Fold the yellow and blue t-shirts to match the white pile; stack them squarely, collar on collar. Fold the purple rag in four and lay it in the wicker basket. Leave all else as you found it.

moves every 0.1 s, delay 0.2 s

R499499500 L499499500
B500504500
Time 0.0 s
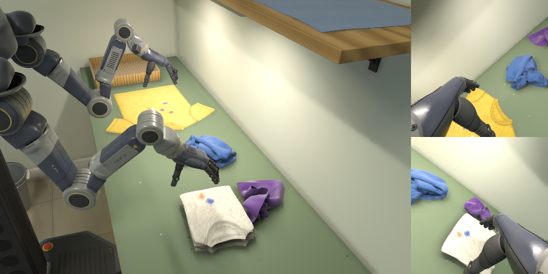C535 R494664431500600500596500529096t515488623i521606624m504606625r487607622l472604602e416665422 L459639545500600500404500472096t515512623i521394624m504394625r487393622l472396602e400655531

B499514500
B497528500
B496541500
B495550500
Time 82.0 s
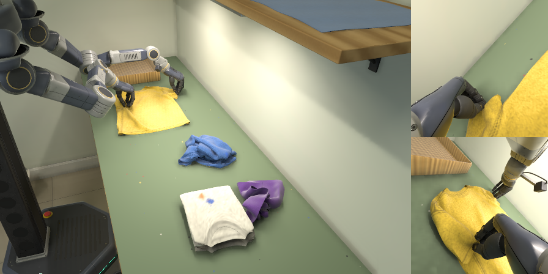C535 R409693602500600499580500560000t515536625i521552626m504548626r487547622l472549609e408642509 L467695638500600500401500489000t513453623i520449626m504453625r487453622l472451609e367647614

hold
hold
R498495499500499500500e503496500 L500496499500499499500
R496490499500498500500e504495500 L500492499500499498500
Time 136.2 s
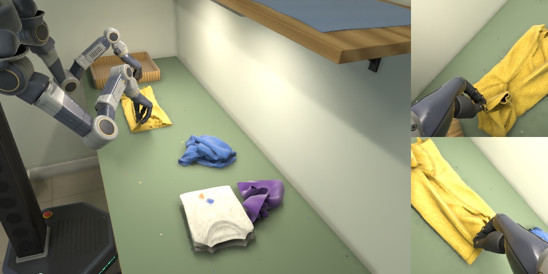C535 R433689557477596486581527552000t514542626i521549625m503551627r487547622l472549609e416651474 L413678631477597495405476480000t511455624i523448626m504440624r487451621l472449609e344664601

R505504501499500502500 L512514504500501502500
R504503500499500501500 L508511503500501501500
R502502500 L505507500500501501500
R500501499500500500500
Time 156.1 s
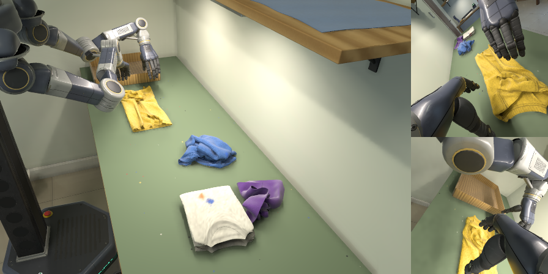C535 R401668607500600500497500600090t515494624i521600626m504599625r488600621l472600605e417634507 L430672647500600500455500589096t515512623i521397625m504394625r488393622l472395602e363636627

L504499487 B499512500
L504500487 B499513500
L504499486 B499514500
L505498485 B499515500
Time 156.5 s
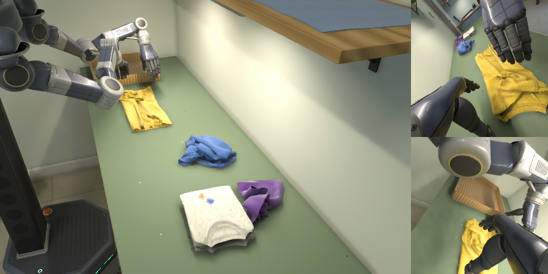C535 R399668612500600500497500600090t515494624i521600626m504599625r488600621l472600605e415634511 L430672647500600500455500589096t515512623i521398625m504394625r488393622l472395602e361638630

L505499485 B499515500
L504500485 B499515500
L504499486e501502498 B499514500
L504499487e501500499 B499513500
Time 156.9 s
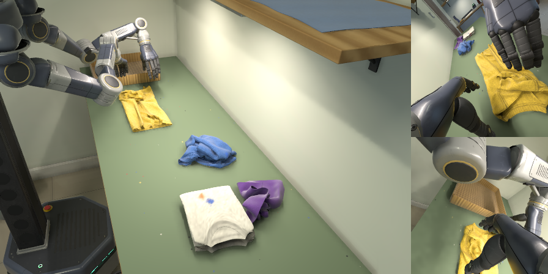C535 R397668619500600500497500600090t515494624i521600626m504599625r488600621l472600605e413634518 L430672647500600500455500589096t515512623i521398625m504394625r488393622l472395602e359641634

L504499488 B499511500
L503499489 B499510500
L502499491 B499508500
L501499494 B499506499
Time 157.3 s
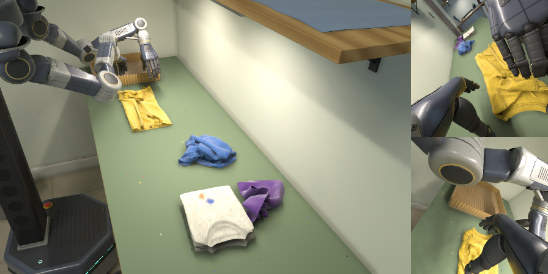C535 R395668624500600500497500600090t515494624i521600626m504599625r488600621l472600605e411634522 L430672647500600500455500589096t515512623i521398625m504394625r488393622l472395602e357642638

L500499496
hold
hold
hold
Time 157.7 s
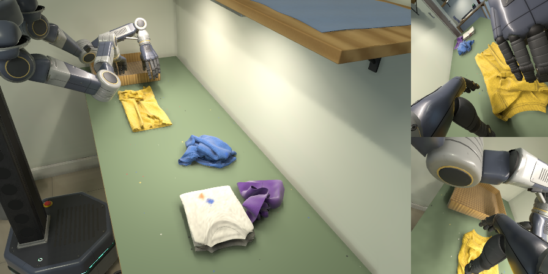C535 R394668625500600500497500600090t515494624i521600626m504599625r488600621l472600605e410634524 L430672647500600500455500589096t515512623i521398625m504394625r488393622l472395602e357642639

hold
hold
R499505504500499500500t500506500i500496500m500494500r500493500l500495502 L498503500500501500500t500490501i500504500m500506500r500506500l500504502
R500511510500497500500t500512500i500489500m500488500r500487500l500490504 L497507501t500484501i500510500m500512500r500512500l500509505
